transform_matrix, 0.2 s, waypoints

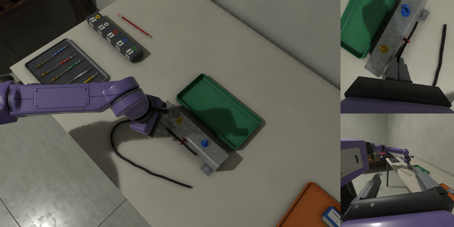R 457 -108 1114, -27 96 -8, 91 28 29, 94. L 475 566 850, 42 -1 -91, -44 -87 -20, 6. Camera 446 300 1516, 7 42 -90, 100 -7 4
right matrix: -0.302 0.914 -0.270 0.457 -0.002 0.283 0.959 -0.108 0.953 0.291 -0.083 1.114; gripper: 0.094
left matrix: 0.790 -0.444 0.423 0.475 -0.487 -0.873 -0.006 0.566 0.372 -0.202 -0.906 0.850; gripper: 0.006

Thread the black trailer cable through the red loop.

right matrix: -0.302 0.914 -0.271 0.457 -0.003 0.283 0.959 -0.108 0.953 0.291 -0.083 1.114
left matrix: 0.792 -0.446 0.418 0.487 -0.489 -0.872 -0.004 0.552 0.366 -0.201 -0.909 0.848; gripper: 0.003
